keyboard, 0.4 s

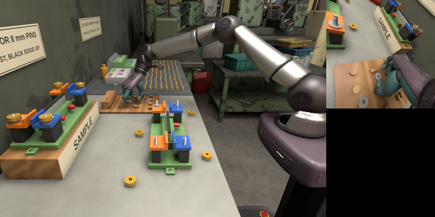R -128 382 837, 1 100 0, -69 0 -72, 20, tips 16 22 107, 17 72 108, 6 43 74, -10 40 66, -21 39 60. Base. Camera 408, 0 44 90, 100 -1 0

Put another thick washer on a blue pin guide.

> f3
